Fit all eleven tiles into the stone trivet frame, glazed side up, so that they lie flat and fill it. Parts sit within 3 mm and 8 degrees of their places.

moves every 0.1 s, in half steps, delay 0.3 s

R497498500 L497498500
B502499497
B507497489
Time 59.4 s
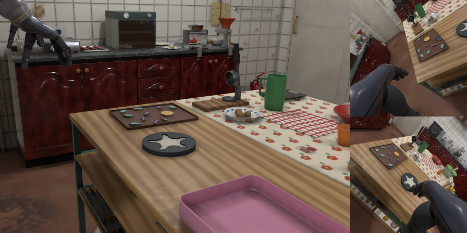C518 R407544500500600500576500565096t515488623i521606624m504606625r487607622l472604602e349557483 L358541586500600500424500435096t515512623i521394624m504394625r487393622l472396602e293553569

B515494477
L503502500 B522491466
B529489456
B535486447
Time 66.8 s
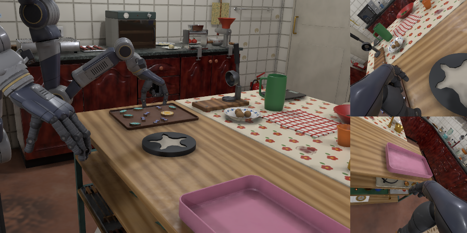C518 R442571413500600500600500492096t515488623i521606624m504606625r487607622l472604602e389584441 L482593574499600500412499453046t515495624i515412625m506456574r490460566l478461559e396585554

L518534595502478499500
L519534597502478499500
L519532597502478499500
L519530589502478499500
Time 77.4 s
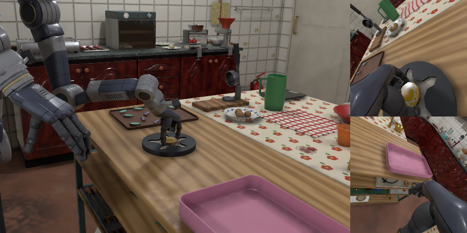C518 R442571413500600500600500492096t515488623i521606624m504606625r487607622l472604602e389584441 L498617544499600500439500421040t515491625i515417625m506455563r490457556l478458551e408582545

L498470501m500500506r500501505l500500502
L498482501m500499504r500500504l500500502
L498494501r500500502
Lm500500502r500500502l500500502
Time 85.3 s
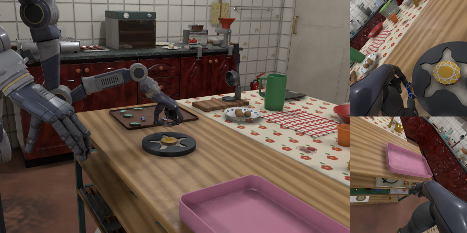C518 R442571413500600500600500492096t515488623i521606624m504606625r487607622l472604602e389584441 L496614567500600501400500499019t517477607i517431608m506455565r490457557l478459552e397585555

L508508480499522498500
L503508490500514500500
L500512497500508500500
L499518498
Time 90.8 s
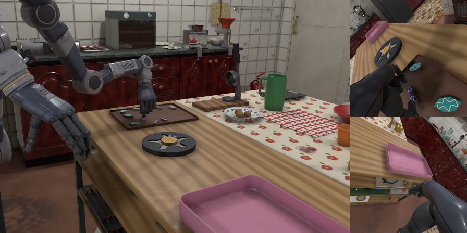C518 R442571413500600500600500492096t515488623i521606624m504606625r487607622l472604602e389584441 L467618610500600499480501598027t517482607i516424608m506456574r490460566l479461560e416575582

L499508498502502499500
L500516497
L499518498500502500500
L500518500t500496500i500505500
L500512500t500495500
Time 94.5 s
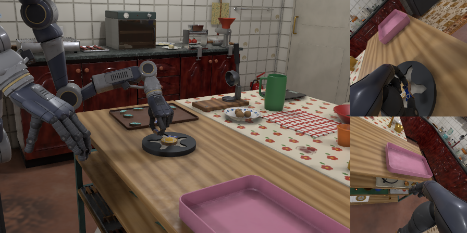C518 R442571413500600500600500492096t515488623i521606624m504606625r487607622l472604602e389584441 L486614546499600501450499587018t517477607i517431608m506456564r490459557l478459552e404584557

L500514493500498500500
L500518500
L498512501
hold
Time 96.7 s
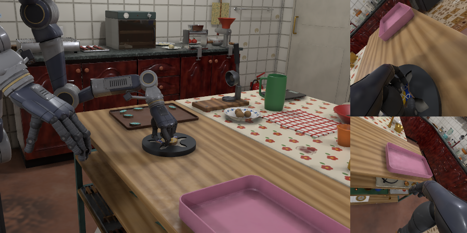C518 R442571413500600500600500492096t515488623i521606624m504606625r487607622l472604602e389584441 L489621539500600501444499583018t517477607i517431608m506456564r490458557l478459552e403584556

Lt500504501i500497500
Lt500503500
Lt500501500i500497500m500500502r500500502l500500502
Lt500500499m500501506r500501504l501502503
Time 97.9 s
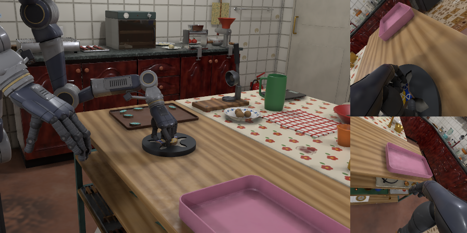C518 R442571413500600500600500492096t515488623i521606624m504606625r487607622l472604602e389584441 L489621540500600501444499583025t517481606i517426607m506456573r490460563l478461558e403584556

L499470516
L498478531r500500501
L498490553498498501500
L499496572
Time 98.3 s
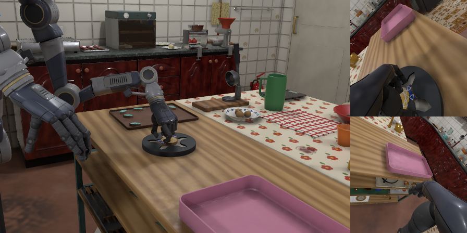C518 R442571413500600500600500492096t515488623i521606624m504606625r487607622l472604602e389584441 L489617540500600501444499583027t516482606i516424607m506457574r490460565l479461559e404584556

L500498586500498500500
L498500594
L499500596500498500500
L499500596
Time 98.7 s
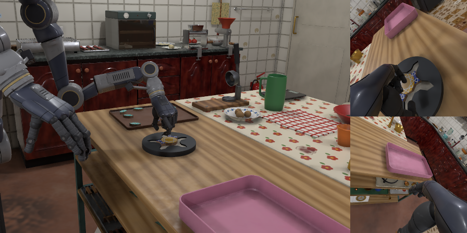C518 R442571413500600500600500492096t515488623i521606624m504606625r487607622l472604602e389584441 L489615553500600500443500582027t516483606i516424607m506457574r490460566l479461560e406583557

L499498596
L498498597500498500500
L496500596
L498500594
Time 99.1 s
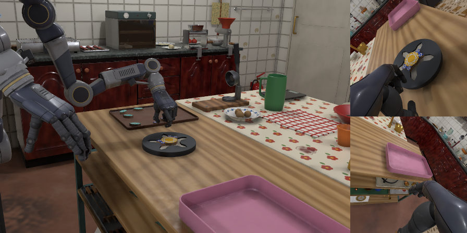C518 R442571413500600500600500492096t515488623i521606624m504606625r487607622l472604602e389584441 L489615574500600500442500582027t516483606i516424607m506457574r490460566l479461560e412581562

L499502589502498499500
L498506577
L498508560500498500500
L499508547
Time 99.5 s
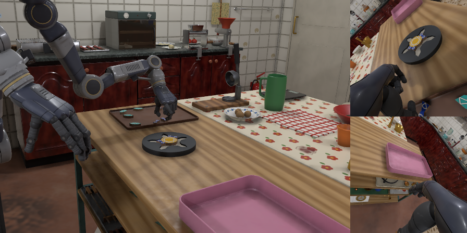C518 R442571413500600500600500492096t515488623i521606624m504606625r487607622l472604602e389584441 L489615596500600500441500581027t516483606i516424607m506457574r490460566l479461560e419577571

L499508530
L499504516
L499502506
hold
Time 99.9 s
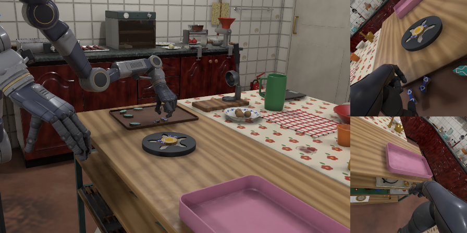C518 R442571413500600500600500492096t515488623i521606624m504606625r487607622l472604602e389584441 L489617609500600499440501580027t516483606i516424607m506457574r490460566l479461560e423572579

hold
hold
L498506497500502500500
L499514496500506500500
L500516497
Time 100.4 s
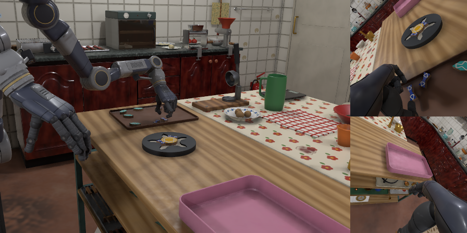C518 R442571413500600500600500492096t515488623i521606624m504606625r487607622l472604602e389584441 L489618610500600500440500580027t516483606i516424607m506457574r490460566l479461560e423571581

L498514501
L495510503
L492504506
L491502509
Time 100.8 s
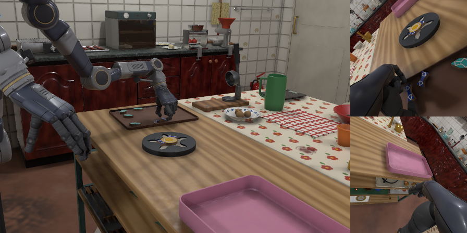C518 R442571413500600500600500492096t515488623i521606624m504606625r487607622l472604602e389584441 L490621609500600500443500582027t516483606i516424607m506457574r490460566l479461560e424571581

L491502509t500496500i500504500
L495502503t501495500i501505500
L498502501
Li501505500
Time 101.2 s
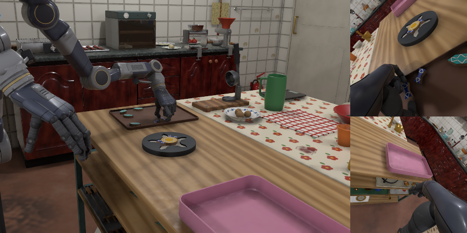C518 R442571413500600500600500492096t515488623i521606624m504606625r487607622l472604602e389584441 L488623611500600500443500582027t516482606i516424607m506457574r490460566l479461560e423571582

L497498500t500499500i500505500
Lt499503500i499500500
Lt499500499i500501499m500500499r500500499l500500499
Lt500498499i500502499m500500497r500500497l500500497
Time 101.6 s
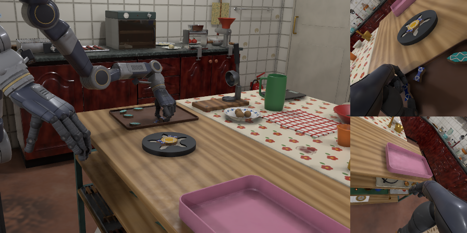C518 R442571413500600500600500492096t515488623i521606624m504606625r487607622l472604602e389584441 L488623612500600500443500582020t517478607i517430608m506457574r490460566l479461560e423570582

Lt501496499i501505499
Lm500500497r500500497
Lt500497500m500500497r500500497l501499498
Lm500500497l501499498
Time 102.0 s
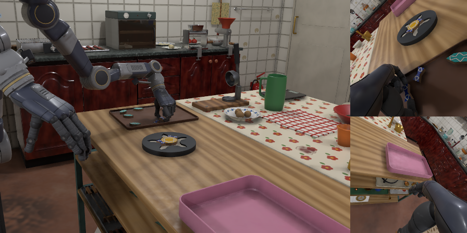C518 R442571413500600500600500492096t515488623i521606624m504606625r487607622l472604602e389584441 L488623611500600500443500582020t516478606i517431607m506456572r490460564l479461558e423571582

Lm500500497r500500497l501499498
L499496498i500505499m500500497r500499497l500500498
L499484498
L499470498500498500500m500500497l500499498
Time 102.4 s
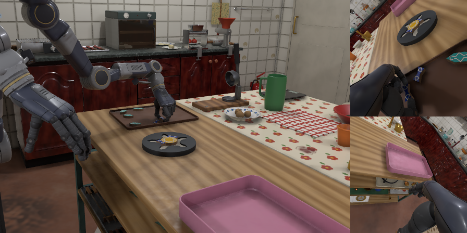C518 R442571413500600500600500492096t515488623i521606624m504606625r487607622l472604602e389584441 L488623611500600500443500582019t517477607i517431608m506456569r490460561l479460555e423571582

L500466486500488500500
L502468469500478500500m500499498r500499499
L506472449500470500500
L510478431500464500500
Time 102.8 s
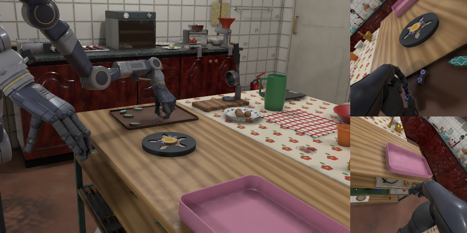C518 R442571413500600500600500492096t515488623i521606624m504606625r487607622l472604602e389584441 L488619611500600500441500581018t517477607i517431608m506456565r490459558l479459553e423571582

L511488419500462500500
L511496411500462500500
L511498409500462500500
L511500409499462498500
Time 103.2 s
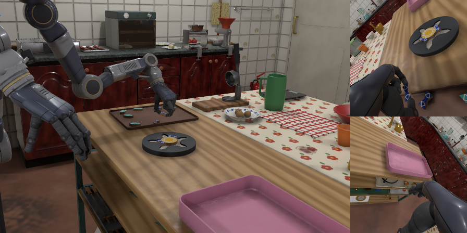C518 R442571413500600500600500492096t515488623i521606624m504606625r487607622l472604602e389584441 L490614598500600500423500564019t517477607i517431608m506455564r490458558l479459552e418577571

L513500408499462498500
L513500408500462500500
L511500409500460500500
L511500409499460498500
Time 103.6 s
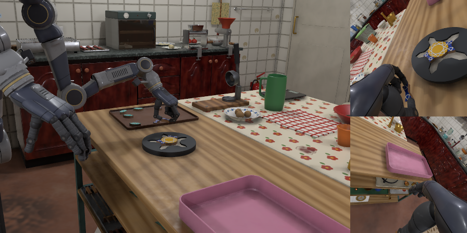C518 R442571413500600500600500492096t515488623i521606624m504606625r487607622l472604602e389584441 L493614578500600500408500539019t517477607i517431608m506455564r490458558l479459552e406583560

L514498409499462498500
L513498410500462500500
L510500417500462500500
L510502427499462498500
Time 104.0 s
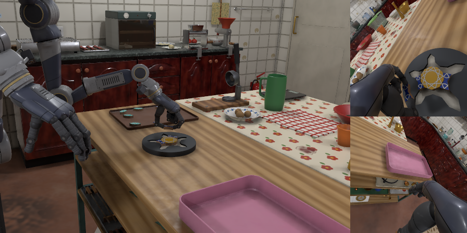C518 R442571413500600500600500492096t515488623i521606624m504606625r487607622l472604602e389584441 L496614558500600500401500510019t517477607i517431608m506455564r490458558l479459552e397585555

L508506443497464500500
L506510457498466501500
L504508470500474500500
L501506484500484500500
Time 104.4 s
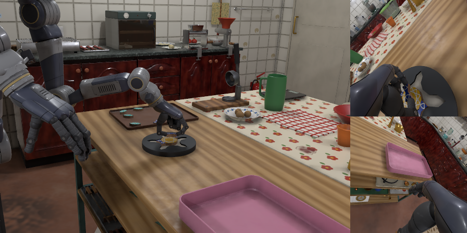C518 R442571413500600500600500492096t515488623i521606624m504606625r487607622l472604602e389584441 L499614540501600500402501482019t517477607i517431608m506455564r490458558l479459552e399585552

L499512496
L497520500500498500500
L497514502
hold
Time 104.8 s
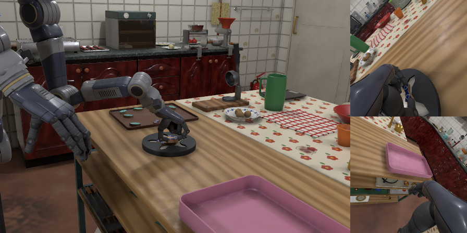C518 R442571413500600500600500492096t515488623i521606624m504606625r487607622l472604602e389584441 L500616534500600500406500465019t517477607i517431608m506455564r490458558l479459552e402584549

hold
Lt498498499i501505498
hold
hold
hold
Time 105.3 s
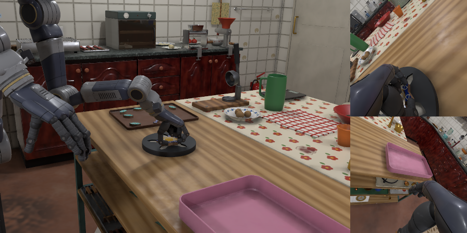C518 R442571413500600500600500492096t515488623i521606624m504606625r487607622l472604602e389584441 L500619534500600500406500465019t517477607i517431608m506455564r490458558l479459552e402584550

hold
L497500507500496500500
L496502512500494500500
L495506511500496500500
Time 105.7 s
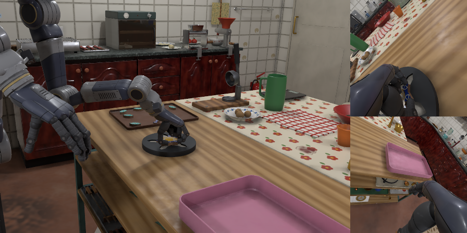C518 R442571413500600500600500492096t515488623i521606624m504606625r487607622l472604602e389584441 L500619534500600500406500465019t516477607i517431608m506455564r490458558l479459552e402584550

L498508504
L498508501
L497506500
L497504500
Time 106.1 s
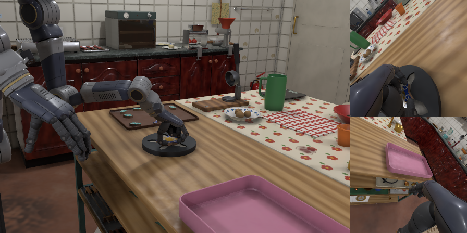C518 R442571413500600500600500492096t515488623i521606624m504606625r487607622l472604602e389584441 L499620536500600500407500462019t516477607i517431608m506455564r490458558l479459552e401584550

hold
hold
Lt500499500i500503499
L498500501t501500500i500501500
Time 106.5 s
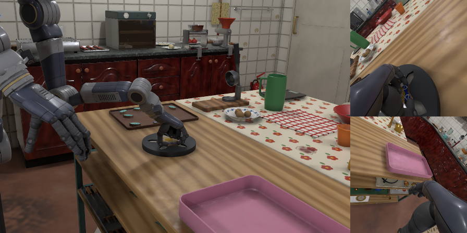C518 R442571413500600500600500492096t515488623i521606624m504606625r487607622l472604602e389584441 L499621536500600500407500462019t515477607i517431608m506455564r490458558l479459552e401584550

Lt500502500i500499500
Lt500503500i500497500
Lt499504500i500497499
Li500497500
Lt500501500m500501503r500500502l500501502
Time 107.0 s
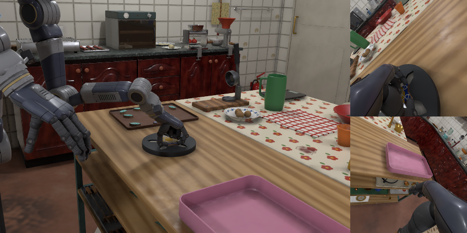C518 R442571413500600500600500492096t515488623i521606624m504606625r487607622l472604602e389584441 L499621536500600500407500462020t515478606i517429609m506455564r490458558l479459552e401584550

Lt501500500i500499500m500500506r500500504l500502503
Lm500500506r500501503l500501502
Lm500500506l500500502
Lm500501505r500500502l500500502
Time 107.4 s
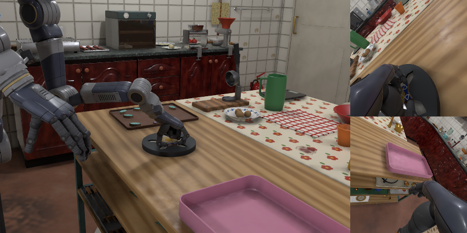C518 R442571413500600500600500492096t515488623i521606624m504606625r487607622l472604602e389584441 L499621536500600501407500462025t515481606i517426608m506456566r490458559l479459553e401584550

Lr500500502
Ll500500502
L498490501t500501500i499498500r500500502l500500502
L498476501
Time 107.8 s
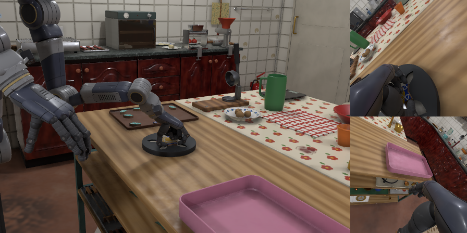C518 R442571413500600500600500492096t515488623i521606624m504606625r487607622l472604602e389584441 L499621536500600501407500462024t516481606i517426608m506457573r490459562l478460556e401584550

L496470508500494500500r500500502
L493474522500486500500l501500501
L489482540499480498500r500501501
L483492559500474500500r500501501
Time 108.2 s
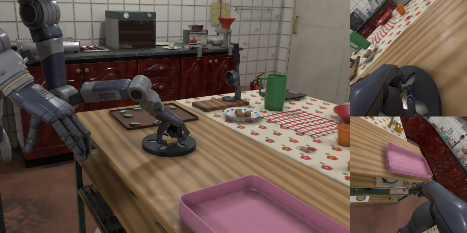C518 R442571413500600500600500492096t515488623i521606624m504606625r487607622l472604602e389584441 L499618536500600501408500462026t516482606i516424608m506457574r490459564l478460558e401584550

L477498575500472500500l500501501
L475500586500472500500
L473500590500470500500
L471500591500470500500
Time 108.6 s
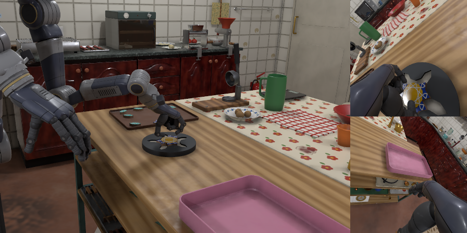C518 R442571413500600500600500492096t515488623i521606624m504606625r487607622l472604602e389584441 L497615546500600500415500447026t516482606i516424608m506457574r490460566l479460559e400584550

L474498592500472500500
L474498592500472500500
L473500590500470500500
L473500590500470500500
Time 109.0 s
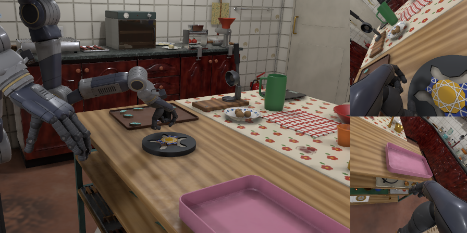C518 R442571413500600500600500492096t515488623i521606624m504606625r487607622l472604602e389584441 L491615566500600500430500429026t516482606i516424608m506457574r490460566l479461560e396585552

L473502587501472502500
L475504579501472502500
L480508565502472499500
L484510550502474499500
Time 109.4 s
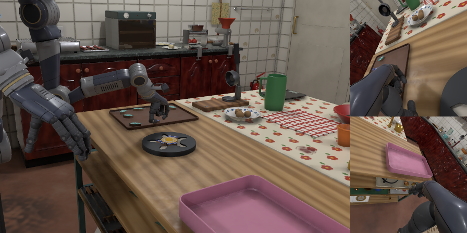C518 R442571413500600500600500492096t515488623i521606624m504606625r487607622l472604602e389584441 L485615586500600499447500415026t516482606i516424608m506457574r490460566l479461560e395585553

L488508535500478500500
L493506522500484500500
L496504512
L496502505500496500500
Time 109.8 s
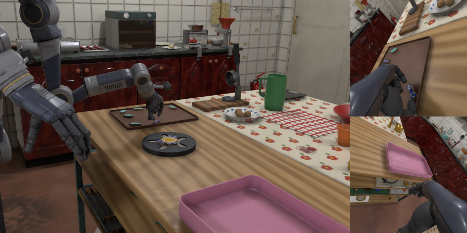C518 R442571413500600500600500492096t515488623i521606624m504606625r487607622l472604602e389584441 L481617600500600500466500406026t516482606i516424608m506457574r490460566l479461560e398585554

L497500500500498500500
hold
hold
hold
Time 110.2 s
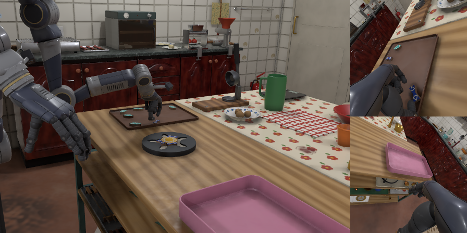C518 R442571413500600500600500492096t515488623i521606624m504606625r487607622l472604602e389584441 L481618602500600500472500404026t516482606i516424608m506457574r490460566l479461560e399585554

L498508501
L498516501500502500500
L497516502
L498512501
L501508504
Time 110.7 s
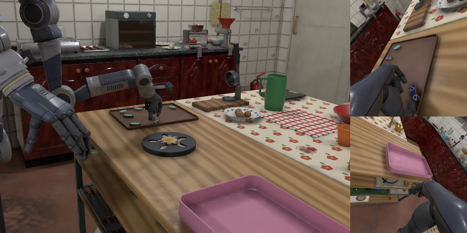C518 R442571413500600500600500492096t515488623i521606624m504606625r487607622l472604602e389584441 L481619602500600500471500404026t516482606i516424608m506457574r490460566l479461560e399585554

L501504509
L501502512
L502502513
L504502512
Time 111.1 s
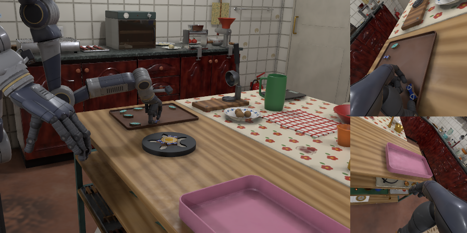C518 R442571413500600500600500492096t515488623i521606624m504606625r487607622l472604602e389584441 L481622602500600500471500404026t516482606i516424608m506457574r490460566l479461560e398585554

L503502510t501496500i501505500
L499502506t501495500
L498502501i501505500
L498502501i500505500
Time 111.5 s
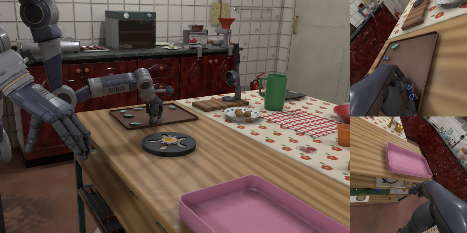C518 R442571413500600500600500492096t515488623i521606624m504606625r487607622l472604602e389584441 L482623605500600500471500404026t516482606i516424608m506457574r490460566l479461560e400585554

Lt500503500i500501500
Lt500501500i500502499m500500499r500500499l500500499
Lt500498499i501503498m500500497r500500497l501500497
hold
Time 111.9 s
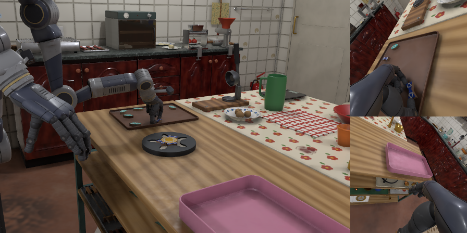C518 R442571413500600500600500492096t515488623i521606624m504606625r487607622l472604602e389584441 L482623606500600500471500404020t516478607i517430608m506457574r490460566l479461560e400585554

Lt501496499i501504499m500500497r500500497
Lm500500497r500500497l500500497
Li500505499m500500497
Lm500500497r500500497
Lm500500497l500499498
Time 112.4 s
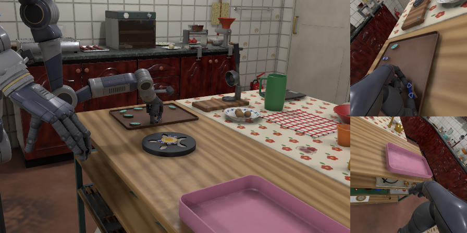C518 R442571413500600500600500492096t515488623i521606624m504606625r487607622l472604602e389584441 L482623606500600500471500404019t516478606i517431607m506457571r491460563l479461557e400585554

L499498498
L499484498m500499498r499499499
L499470498
L500466486500504500500t499498499m500499498r500499499l500499499
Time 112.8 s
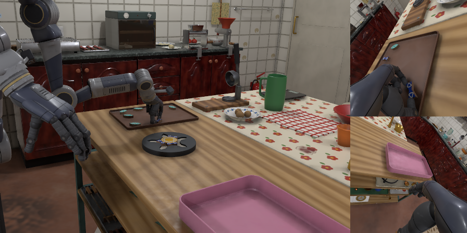C518 R442571413500600500600500492096t515488623i521606624m504606625r487607622l472604602e389584441 L482623606500600500471500404018t517477606i517431608m506457567r491460560l479461554e400585554

L501468467500506500500
L503472442500506500500
L505478421500508500500r499499499
L507488407500510500500
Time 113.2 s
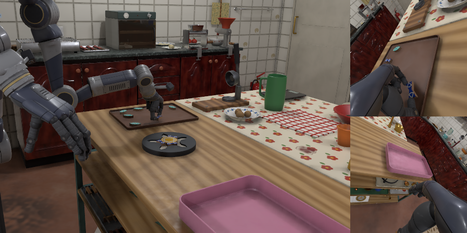C518 R442571413500600500600500492096t515488623i521606624m504606625r487607622l472604602e389584441 L482618604500600500469500405019t517477606i517431608m506456565r490459559l479460553e401584554

L507496399500510500500
L507500395500510500500
L507500395500510500500
L508500404498508501500
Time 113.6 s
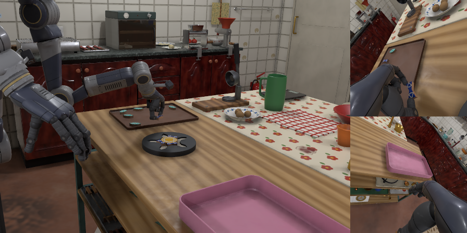C518 R442571413500600500600500492096t515488623i521606624m504606625r487607622l472604602e389584441 L484614588500600500464500407019t517477607i517431608m506456564r490458558l478459552e398585553

L508502414498508501500
L505506431498510501500
L503508449500508500500
L502508469500506500500
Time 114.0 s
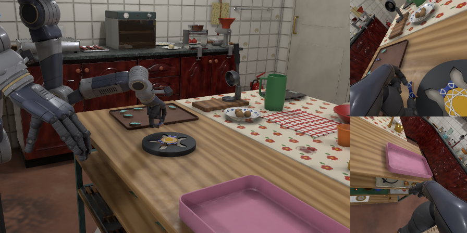C518 R442571413500600500600500492096t515488623i521606624m504606625r487607622l472604602e389584441 L485614565500600501457501410019t517477607i517431608m506456564r490458557l478459552e398585551

L500508483
L500514493497502500500
L499518498
L497512502
